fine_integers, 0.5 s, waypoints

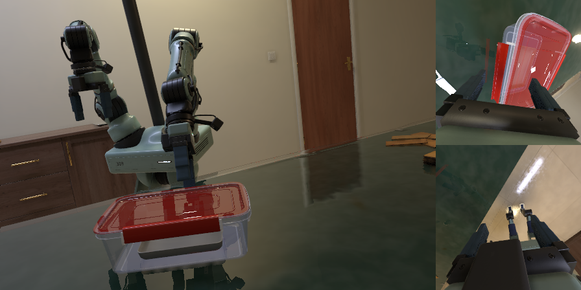R 356 72 262, 0 0 -100, 0 -100 0, 94. L 523 431 107, 46 19 -87, 81 31 49, 94. Camera 1218 794 330, -91 -36 -19, -34 93 -13
35607,7230,26235,31414,16,-4,9400,52255,43147,10685,15780,23062,6128,9375

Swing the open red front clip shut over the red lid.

35620,7224,26235,31416,16,4,9400,51075,41682,9085,13724,19965,10126,9400
